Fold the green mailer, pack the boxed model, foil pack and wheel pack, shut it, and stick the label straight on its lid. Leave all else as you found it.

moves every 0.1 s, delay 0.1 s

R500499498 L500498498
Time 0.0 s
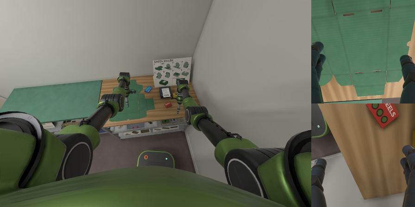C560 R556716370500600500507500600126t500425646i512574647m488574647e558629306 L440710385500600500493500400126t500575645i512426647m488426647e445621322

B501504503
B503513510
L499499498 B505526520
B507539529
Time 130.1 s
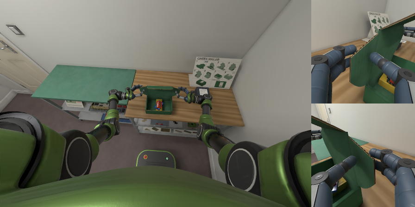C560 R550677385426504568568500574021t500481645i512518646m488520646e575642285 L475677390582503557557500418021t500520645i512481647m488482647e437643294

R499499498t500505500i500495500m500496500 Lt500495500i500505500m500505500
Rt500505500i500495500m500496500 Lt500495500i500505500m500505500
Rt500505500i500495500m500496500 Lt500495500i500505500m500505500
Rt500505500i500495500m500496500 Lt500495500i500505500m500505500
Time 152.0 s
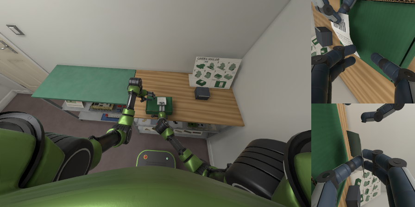C560 R516688358504503600500400503000t500492644i512505646m488505646e564654235 L495688373570571503429570497024t500521645i512480646m488480647e454647287

Ri500493498m500491496
hold
hold
R501500500
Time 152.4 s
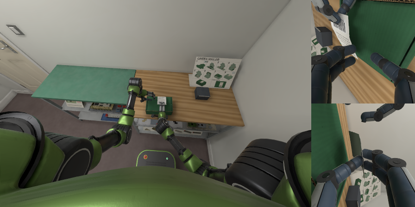C560 R516688358504503600500400503000t500492644i512505647m488505646e564654235 L495688373570571503429571497024t500521645i512480646m488480647e454647287

hold
R501500500
hold
hold
R500504498496500500500 L513496502
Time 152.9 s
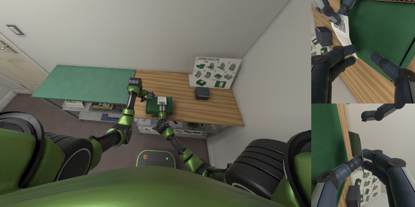C560 R517688359504503600500400503000t500492644i512505647m488505646e564654235 L495688373570571503429571497024t500521645i512480646m488480647e454647287

R500509498491500500500 L525494505
R500512498487501501500 L534494507
R500512498484501501500 L535497507
R500511498481500501500 L533501507
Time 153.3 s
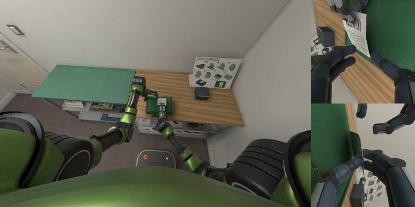C560 R517692358505514599500401514000t500492644i512505647m488505646e564654235 L503687375570571503429570497024t500521645i512480646m488480647e457645289

R500509497479500501500 L530504506
R500508497477500501500 L527507505
R499507498475500501500 L523508505
R499506499474500501500 L520510504
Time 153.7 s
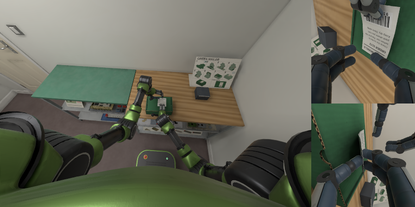C560 R517696357505541591502409541000t500492644i512505647m488505646e560654240 L515689377570571503429570497024t500521645i512480646m488480647e462643294

R499505500475500501500 L516511503
R499503499482500501500 L511514501
L506516500
Rt500508497i500492496m500492496 L503517499
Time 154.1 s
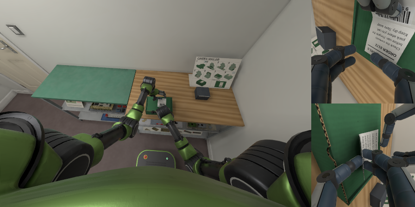C560 R517698357504561579503421561000t500492644i512505647m488505646e556654247 L519694378570571503429570497024t500521645i512480646m488480647e464641295

L501517498
R500499499 L500514498
L500512499
hold
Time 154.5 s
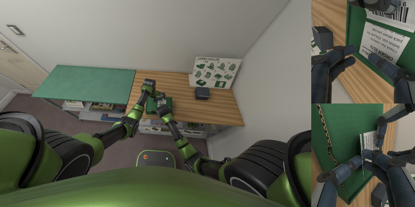C560 R517698357504561579503421561000t500492645i512505647m488504646e556654248 L519698379570571503429571497019t500516644i512480646m488480647e464641296

Lt500508503
Lt500511504
Lt500513505
Lt500515505
L502503498t500516505
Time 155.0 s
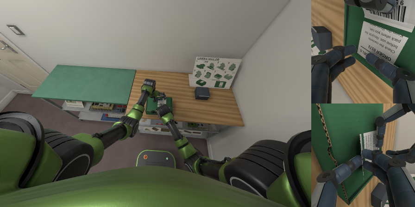C560 R517698358504561579503421561000t500492645i512505647m488504646e556654248 L519699379570571503429570497016t500513643i512480646m488480647e464641296

L502495498t500518505
L501486496t500519505
L500485486t500518504
L498489475
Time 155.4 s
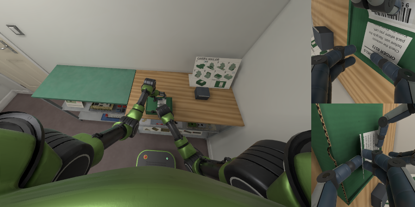C560 R516698357504561579503421561000t500492645i512505646m488504646e555654248 L519695377570571503429570497030t500527647i512480646m488480647e463642294

L498497471
L499503475t500501500
L500510485t500498500
L500515492t500496500
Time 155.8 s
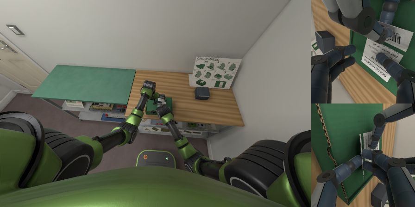C560 R517698357504561579503421561000t500492645i512505646m488504646e556654248 L519695370570571503429570497034t500530647i512480646m488480647e462645288

L500516497t500497500
L500515498t500500501
L501512498t500504501
Rt500507497i500494497m500495498
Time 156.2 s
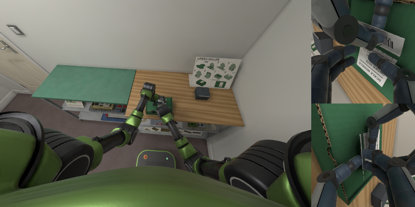C560 R517698357504561579503421561000t500492645i512505646m488504646e556654248 L519698370570571503429570498019t500516644i512480646m488480647e462646288

Rt500502499i500498499m500498499 Lt500511503
Rt500499500i500501500m500501500 Lt500513504
Rt500498500i500502500m500502500 Lt500515504
Rt500497500i500503500m500503500 Lt500516504
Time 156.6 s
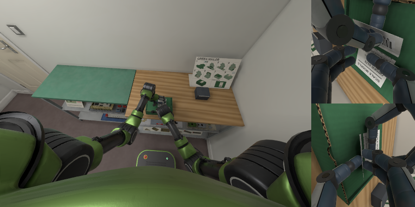C560 R517698358504561579503421561000t500491645i512506647m488505646e556654248 L519699370570571503429570498017t500514643i512480646m488480647e462646288

Rt500497500 Lt500517505
Rm500502500 Lt500518505
Lt500519505
Rt500496500i500505500m500505500 Lt500520505
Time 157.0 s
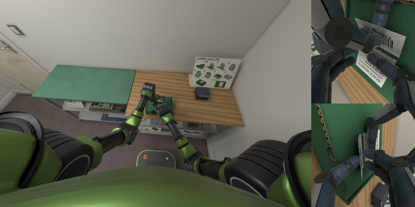C560 R517698358504561579503421561003t500488645i512508647m488508646e556654249 L519698370570571503429570498019t500516644i512480646m488480647e462646288

R501498502t500495500i500505500m500506500 Lt500521505
R501496504t500493500i500506500m500506500 Lt500522505
R501495504t500492500i500506500m500506500 Lt500523505
R501496504t500493500 Lt500524505
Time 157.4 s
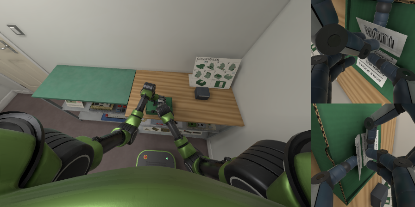C560 R517697359504561579503421561016t500481645i512514647m488514646e555654250 L519698370570571504429570498020t500517644i512480646m488480647e462646288

Rt500495501 Lt500525504
Rt500497501 Lt500525504
Lt500526504
Rt500500501 Lt500526504
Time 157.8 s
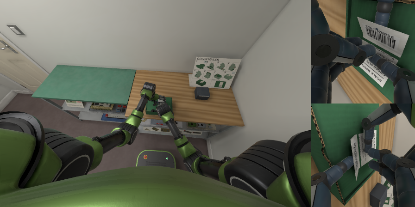C560 R517696359504561579503421561023t500477645i512517647m488517646e555654250 L519698371570571504429570498021t500518645i512480646m488480647e462646289

Lt500527504
R500500501t500501500
Rt500501500 Lt500528504
Rt500502500
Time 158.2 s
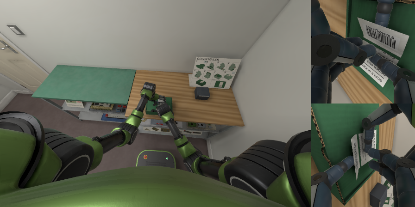C560 R517696359504561579503421561022t500478646i512517647m488517646e555654250 L519698371570571504429570498022t500519645i512480646m488480647e462646289

Lt500528504
Lt500529503
R500501501t500501500
Lt500530503
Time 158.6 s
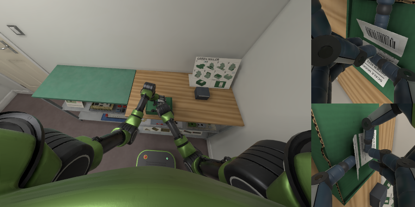C560 R517696359504561579503421561020t500480646i512517647m488517646e555654250 L519697371570571504429570498023t500519645i512480646m488480647e462646289

hold
hold
R499500500
R499500498 Lt500530503
R499500496
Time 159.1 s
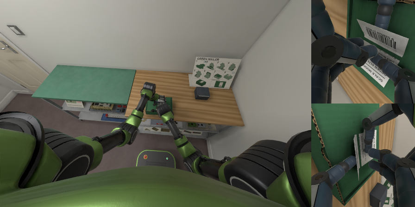C560 R517697359504561579503421561019t500480646i512517647m488517646e555654250 L519697371570571504429570498023t500520645i512480646m488480647e462646289

R499500494 Lt500530504
R499499493
R499499491
R500499490t500503499
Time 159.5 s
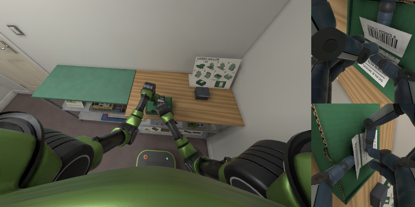C560 R516697358504561579503421561022t500478647i512517647m488517646e555654249 L519697370570571503429570498023t500520645i512480646m488480647e462646288

R500499489
R499498488 Lt500531503
R500500499500500500500t500503498 L500500499500500500500
R500499501t500503497
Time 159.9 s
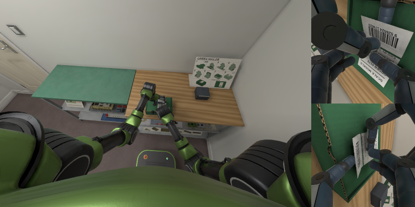C560 R516697356504561579503420561021t500479647i512517647m488517646e556654247 L519697370570571503429570497023t500520645i512480646m488480647e462646288

Lt500530503
R500499500499500500500 Lt500526502
Lt500524502
R500499499 L497506499t500522502
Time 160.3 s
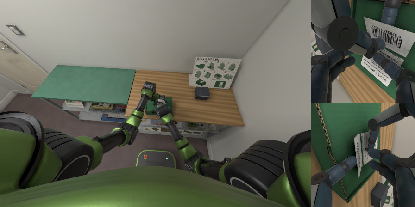C560 R516697357504561579503421561019t500481645i512517647m488517646e555654248 L520696370571571503429571498030t500526647i512480646m488480647e462646288

Lt500521502
Lt500520502
Rt500500501 Lt500519502
Lt500518502
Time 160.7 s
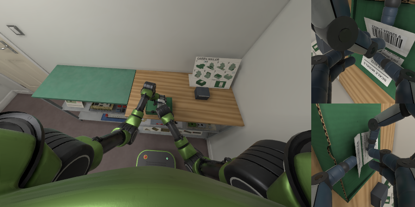C560 R516697357504561579503421561018t500481644i512517647m488517646e555654248 L520696370571571503429571498030t500526647i512480646m488480647e462646288

Lt500517502
Lt500516502
Rt500499500 Lt500515502
Lt500514502
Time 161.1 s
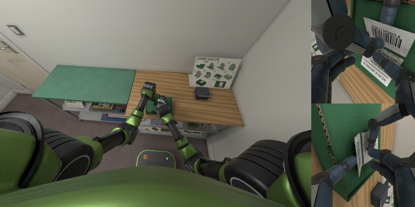C560 R516697357504561579503421561018t500481645i512517647m488517646e556654248 L520696370571571503429571498029t500526647i512480646m488480647e462646288

Lt500514502
Rt500499500 Lt500513502
Lt500512502
hold
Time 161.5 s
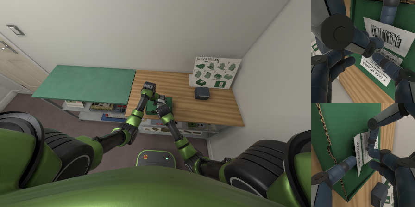C560 R516697357504561579503421561020t500480645i512517647m488517646e556654248 L520696370571571503429571498028t500524647i512480646m488480647e462646288

Lt500511501
Lt500511501
Lt500510501
Rt500501500
Rt500502500 L498506499t500510502
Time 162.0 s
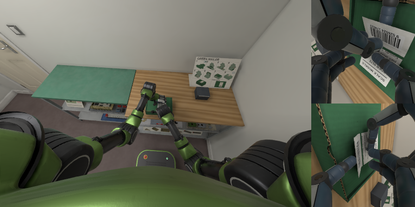C560 R516697357504561579503421561020t500480645i512517647m488517646e556654248 L519696370571571503429571498027t500523646i512480646m488480647e462646288

L498510498t500510502
L498514498t500509502
L498517498499500500500
L499517498t500513503
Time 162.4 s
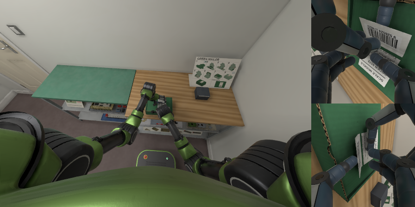C560 R516697357504561579503421561018t500482645i512517647m488517646e556654248 L519697370570571504429570498023t500520645i512480646m488480647e462646288

L501514498t500516504
Lt500520505
Lt500523506
Lt500525506
Lt500527506
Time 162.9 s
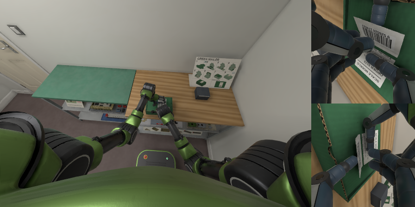C560 R517697357504561579503421561018t500482645i512517647m488517646e556654248 L519699371570571503429570498016t500513642i512480646m488480647e462646289

Lt500528507
R501499498 Lt500530507
R500499496 Lt500531507
R500499495 Lt500532506
R500500494 Lt500533506
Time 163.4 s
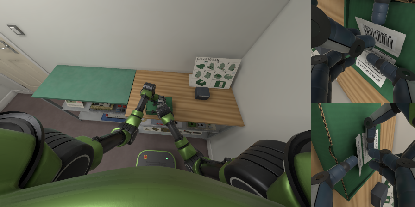C560 R516696356504561579503421561018t500482645i512517647m488517646e556654248 L519698371570571504429570498018t500515644i512480646m488480647e462646289

R501500494 Lt500533505
R501501494 Lt500534505
R500500495 Lt500535505
R500500495 Lt500535504
